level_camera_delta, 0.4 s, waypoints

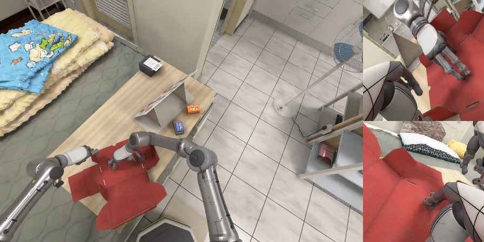R -217 1010 191, 2 98 -18, -96 -4 -29, 104, tips 9 -9 133, 26 112 135, 7 113 135, -11 44 71. L -382 938 210, 2 98 20, -79 14 -60, 26, tips 15 -21 123, 17 -80 123, 7 -47 80, -11 -44 71. Base. Camera 1140, 10 90 43, 99 -11 0

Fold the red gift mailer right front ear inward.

R504516498499499495486t501503501i500500500m499494502r500500500 L490509526505496503501t500501500i500500500m500500500r500500500 B500500500
